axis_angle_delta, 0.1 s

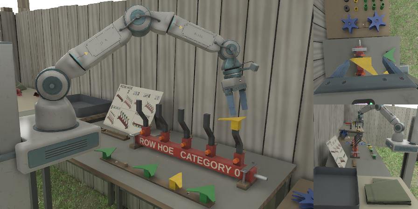R 514 -513 313, 2 -26 -97, -100 -3 -1, 100. Base. Camera -465 -929 552, 75 63 -22, 65 -76 2

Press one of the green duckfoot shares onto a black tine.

position: -5.0 0.2 0.8; rotation: 0.67 0.25 -0.70 0.7; gripper: 10.4
base: 0.0 0.0 0.0
